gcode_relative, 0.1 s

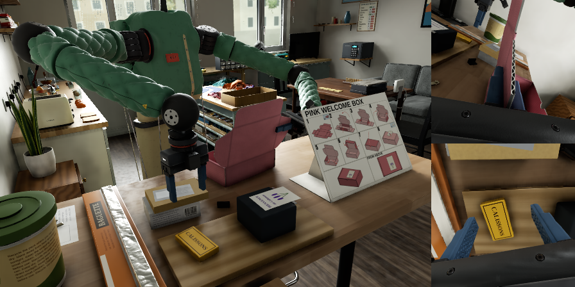R 854 -516 139, -1 0 -100, 9 100 0, 78. L 781 -43 169, -11 -99 0, -97 10 24, 2. Base. Camera 1421 -913 526, -70 62 -36, 68 74 -5

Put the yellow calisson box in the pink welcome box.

T1 G91 G1 X16.3 Y-9.6 Z-9.7
T2 G91 G1 X0.0 Y0.0 Z0.0 A0.0 B0.0 C0.0 S0.0
